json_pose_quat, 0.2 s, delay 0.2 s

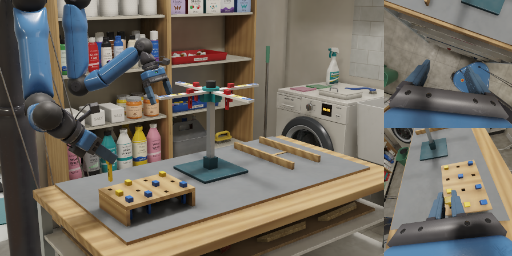R 410 -482 167, 53 54 -65, 72 -70 1, 19. L 422 196 197, 36 -16 -92, -60 -80 -9, 84. Base. Camera 843 -1802 612, -14 96 -26, 99 15 0
{"right": {"position": [0.410, -0.482, 0.167], "rotation": [0.159, -0.836, -0.355, -0.387], "gripper": 0.019}, "left": {"position": [0.422, 0.196, 0.197], "rotation": [0.019, 0.927, -0.318, 0.199], "gripper": 0.084}, "base": [0.000, 0.000, 0.000]}

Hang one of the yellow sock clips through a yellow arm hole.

{"right": {"position": [0.448, -0.442, 0.197], "rotation": [0.083, -0.766, -0.512, -0.380], "gripper": 0.009}}
